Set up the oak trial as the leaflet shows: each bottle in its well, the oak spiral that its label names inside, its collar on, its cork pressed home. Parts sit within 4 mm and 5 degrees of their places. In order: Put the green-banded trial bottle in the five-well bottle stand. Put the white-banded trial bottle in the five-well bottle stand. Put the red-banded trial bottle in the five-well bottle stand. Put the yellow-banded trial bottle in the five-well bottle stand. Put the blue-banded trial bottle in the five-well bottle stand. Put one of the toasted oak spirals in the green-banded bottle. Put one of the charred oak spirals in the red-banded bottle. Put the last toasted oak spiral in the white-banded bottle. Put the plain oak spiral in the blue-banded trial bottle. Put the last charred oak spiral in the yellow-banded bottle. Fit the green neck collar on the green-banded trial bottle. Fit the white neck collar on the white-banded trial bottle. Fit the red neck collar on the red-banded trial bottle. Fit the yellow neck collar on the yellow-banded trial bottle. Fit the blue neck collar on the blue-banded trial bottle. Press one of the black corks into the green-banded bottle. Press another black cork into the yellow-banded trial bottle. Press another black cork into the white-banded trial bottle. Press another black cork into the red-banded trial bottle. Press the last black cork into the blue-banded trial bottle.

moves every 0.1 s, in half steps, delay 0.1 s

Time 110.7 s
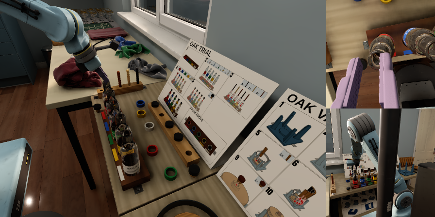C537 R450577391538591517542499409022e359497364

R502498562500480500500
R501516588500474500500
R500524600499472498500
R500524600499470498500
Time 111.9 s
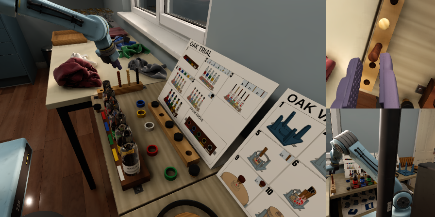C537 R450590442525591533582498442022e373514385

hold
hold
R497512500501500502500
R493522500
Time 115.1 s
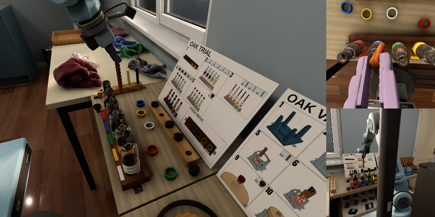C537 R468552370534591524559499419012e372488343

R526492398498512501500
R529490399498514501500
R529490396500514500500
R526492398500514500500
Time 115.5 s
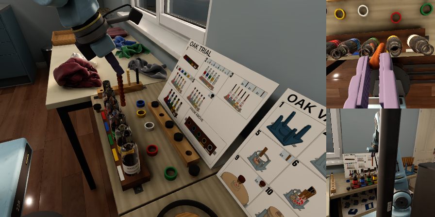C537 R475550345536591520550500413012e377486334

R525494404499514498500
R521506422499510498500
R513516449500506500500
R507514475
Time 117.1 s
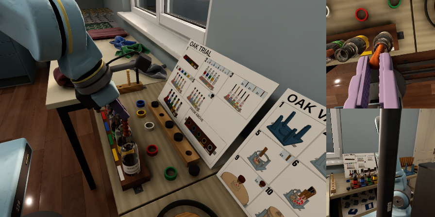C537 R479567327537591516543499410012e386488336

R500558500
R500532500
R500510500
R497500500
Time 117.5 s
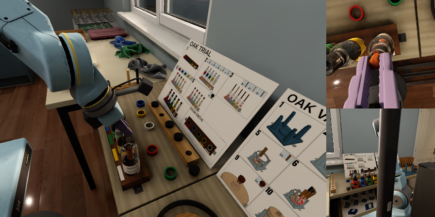C537 R479577327537591516543499410012e391490338

hold
hold
R500498500500500500511
hold
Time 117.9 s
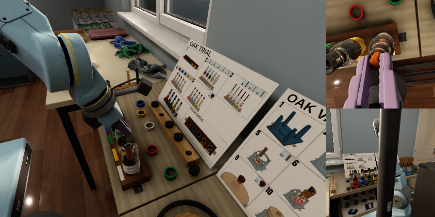C537 R479577327537591516543499410012e391490338

hold
hold
hold
hold
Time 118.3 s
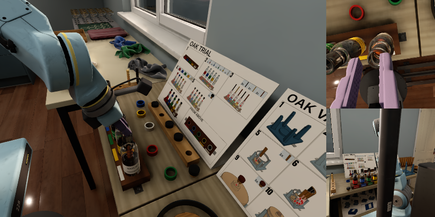C537 R479577327537591516543499410023e391490338

R500490514500498500500
R497482534500496500500
R490488566500492500500
R486500591500488500500
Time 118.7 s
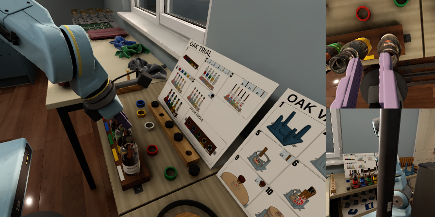C537 R478575334537591518546499411023e388490340

R485506606500488500500
R485506606500488500500
R483506608502486499500
R483506605502486499500
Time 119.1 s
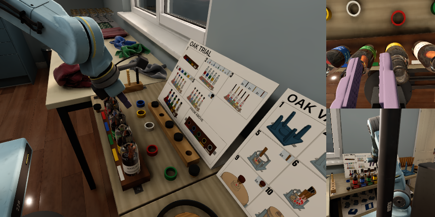C537 R474576357535591521554499416023e384491347

R485506606500486500500
R485508606500488500500
R483508605500488500500
R483506608500486500500
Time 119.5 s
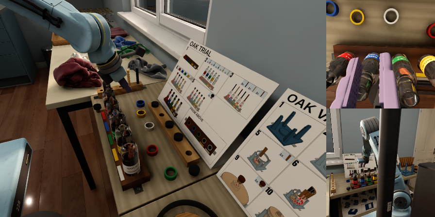C537 R471577378533591524561499421023e382494354

R485506606500486500500
R484506602502488499500
R483506605502488499500
R483506608500486500500
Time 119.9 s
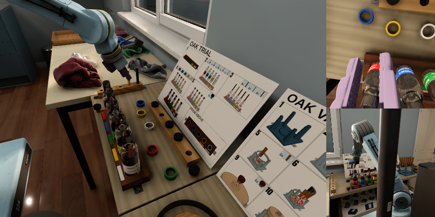C537 R468579401531591527568499427023e380499364

R485508606500486500500
R485506604502486499500
R483506608503486500500
R483508605501488502500
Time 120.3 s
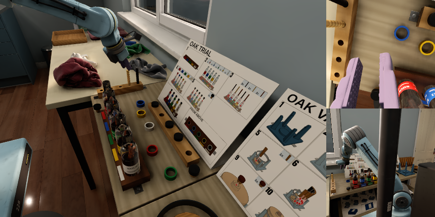C537 R464580424528591531576499435023e379507375

R486514601500488500500
R485522594502488499500
R491538563502492499500
R495546528
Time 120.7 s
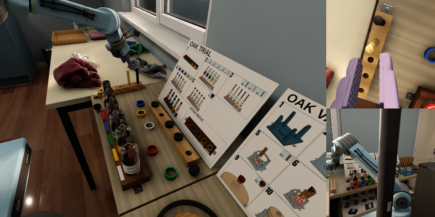C537 R461584445525591533581499441023e381516385

R500532507500498500500
hold
hold
R499500498
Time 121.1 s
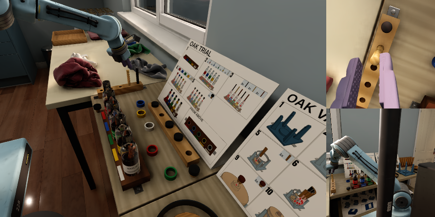C537 R461590447525591533582499442023e382520388

R499502498
R497512500
R496522498502500499500
R496528501
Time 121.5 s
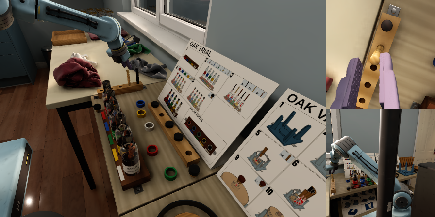C537 R460591447525591533582499442023e382520388

R496526501500500500477
R498518501
R498506501
hold
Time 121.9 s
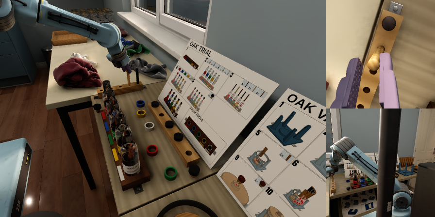C537 R460596447525591534582499442023e382521389

hold
hold
hold
hold
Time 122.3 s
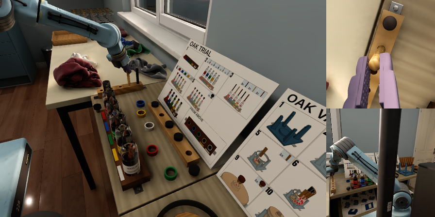C537 R459596447525591534582499442012e381522389

hold
R500470500
R502440499
R500416493
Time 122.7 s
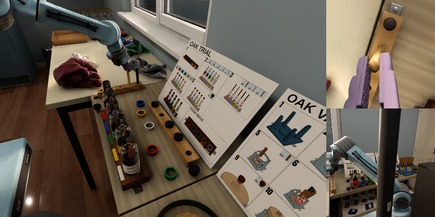C537 R459592447525591534582499442012e381521389

R500404483500502500500
R499408457500504500500
R499422432500508500500
R498442411500510500500
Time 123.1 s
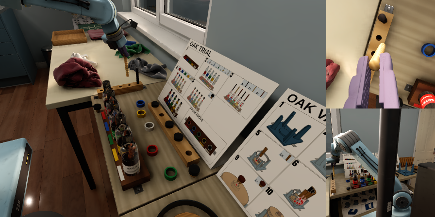C537 R459572441526591533580499441011e379513382

R498460404498510501500
R499466398498510501500
R498468396498510501500
R497466395500512500500
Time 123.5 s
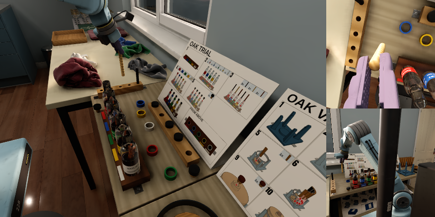C537 R459563419528591531576499435011e374501369

R499466398500512500500
R499468398498510501500
R499468398498510501500
R498466396498512501500e481470428
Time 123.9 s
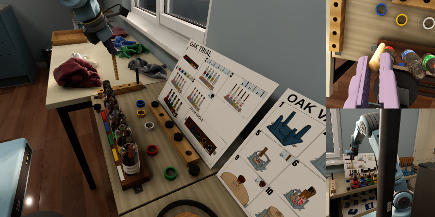C537 R458555397530591529570499429011e370492353

R497470399500512500500e482474427
R499488422499508498500e490480441
R499504447497506500500
R499508474
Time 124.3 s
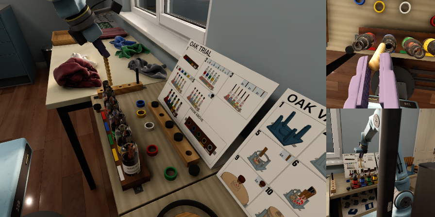C537 R458551377533591526565499424011e367485336

hold
hold
hold
R500502500
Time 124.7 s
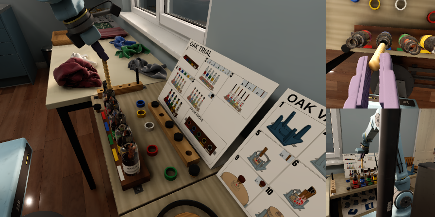C537 R458551375533591526564499423011e367485335

R498506501
R498514501
R498524501
R500538500
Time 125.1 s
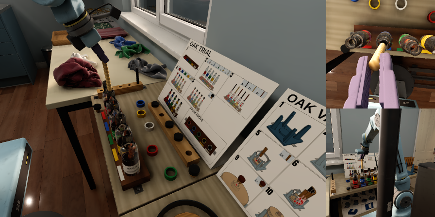C537 R458554376533591526564498423011e367485336

R500554500
R500570500
R500578500
R499572498
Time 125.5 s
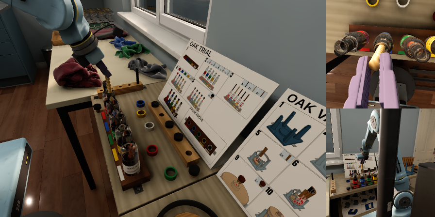C537 R458567376533591526564498423011e369487340

R499558498
R499532498
R500510500
hold
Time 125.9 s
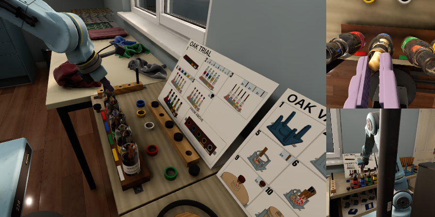C537 R458577375533591526564498423011e373488345

hold
hold
R500500500500500500511
hold
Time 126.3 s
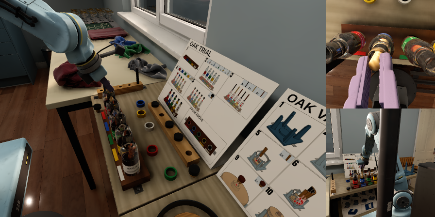C537 R457577375533591526564499423014e373488345

hold
hold
hold
hold
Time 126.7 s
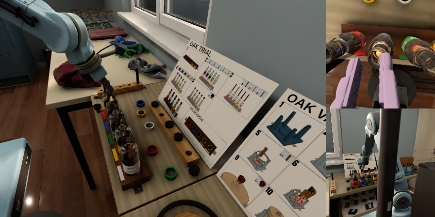C537 R457577375533591526564498423023e373488345

R504490517500498500500
R509482537500496500500
R515490570500492500500
R518504595500490500500
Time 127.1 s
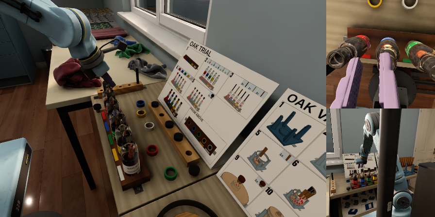C537 R459575383532591527567499426023e373490350

R519512607500490500500
R517512608500490500500
R518510612500490500500
R517510608502490499500
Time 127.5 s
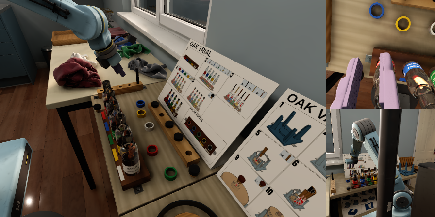C537 R463577407529591528572498431023e377500366

R517510608503488500500
R519510607501488502500
R518510609500490500500
R519512607502490499500
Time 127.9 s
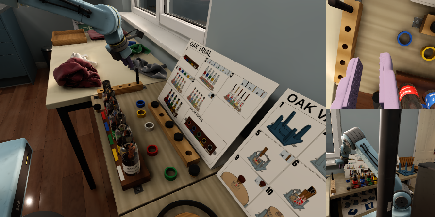C537 R467580431526591531578499437023e383511380

R518516605502490499500
R519524599502490499500
R511538568502492499500
R508548531
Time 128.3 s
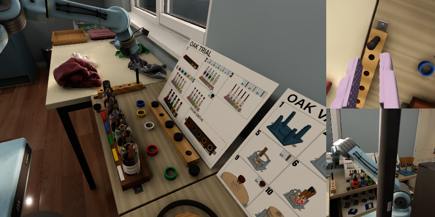C537 R470586451524591533582499442023e391525389

R503530508
R501512502
hold
hold
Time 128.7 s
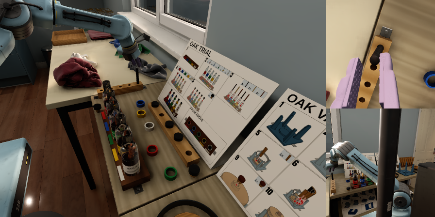C537 R471590452524591533582499443023e391527390

R497510500
R494522499
R494528502
R497526502500500500477
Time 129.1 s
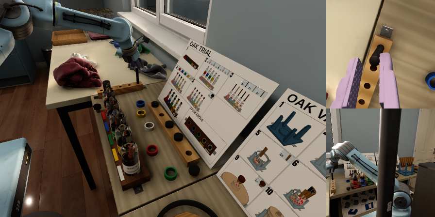C537 R470593452524591534582499443023e391527391

R498518501
hold
R498500501
hold
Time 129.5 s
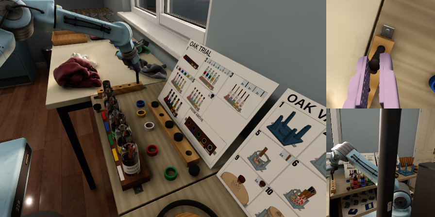C537 R470596452524591534582499443012e391528392

hold
hold
hold
hold
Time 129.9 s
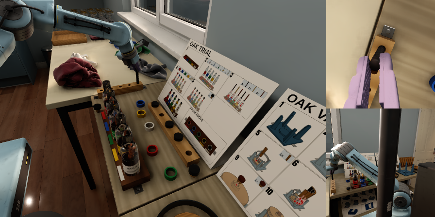C537 R469596452524591534582499443012e391528392

R502472499
R501442494
R499430471500504500500
R501432446500508500500
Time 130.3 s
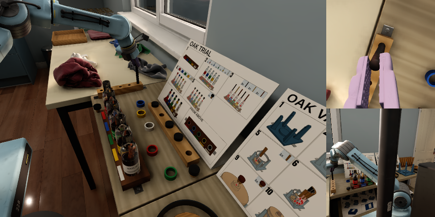C537 R470588451524591534582499442012e390526390

R502442420500510500500
R502456406498512501500
R502462396497514500500
R503462393497516500500
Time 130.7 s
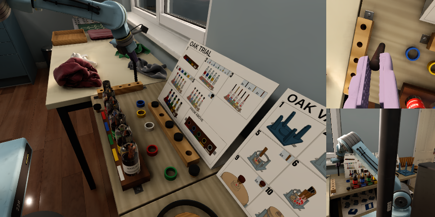C537 R470576433527591531577499436011e386514381

R502464398498516501500
R503464397500514500500
R503462397500514500500
R504462394498516501500
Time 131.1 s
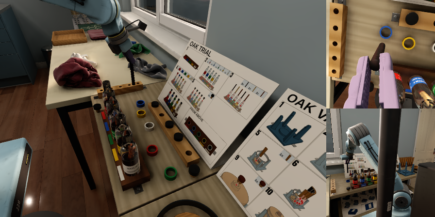C537 R471568410531591528569499428011e381503370

R502464398498514501500
R502462396500514500500
R503462397500514500500
R503462397498516501500
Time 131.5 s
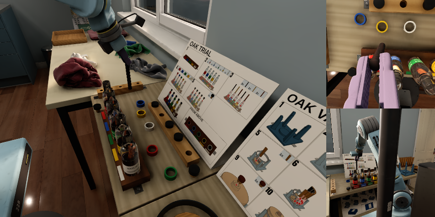C537 R471558385534591524560499420011e377492353

R503462397498516501500
R503462397500514500500
R502464398500514500500
R501464397498514501500
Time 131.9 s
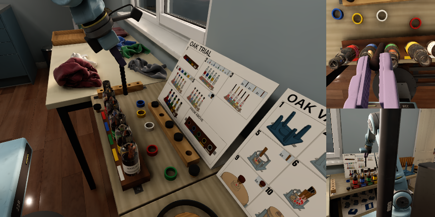C537 R472551365536591521552499415011e375488344

R503466397497514500500
R504476404500514500500
R501510438500510500500
R499542478
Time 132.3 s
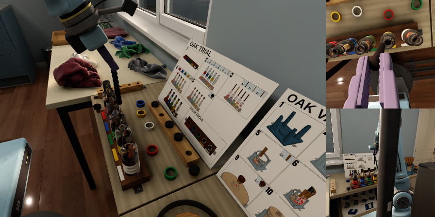C537 R472545344538591517543499410011e373484331

R502536499
R502512499
hold
hold
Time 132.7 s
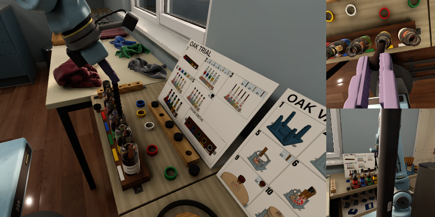C537 R472551343538591516542498409011e374485331

R500502503498500501500
R498508504
R498516504
R498524501
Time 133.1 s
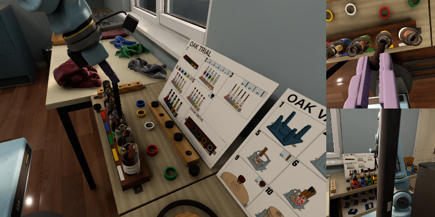C537 R472552343537591516542498409011e374485332

R500538500
R500554500
R500568500501500502500
R499580498
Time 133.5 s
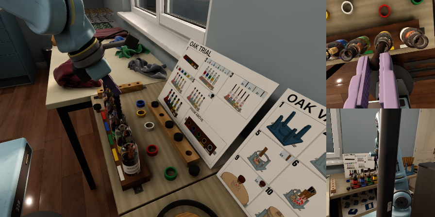C537 R472564343537592516542498409011e377486336

R499574498
R499556498
R500532500
hold
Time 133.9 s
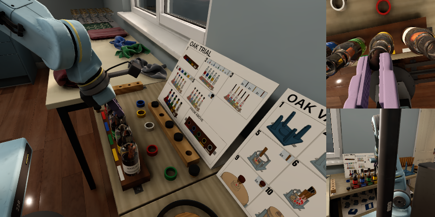C537 R472577343537592516542499409011e383488340

hold
hold
R500500500500500500511
hold
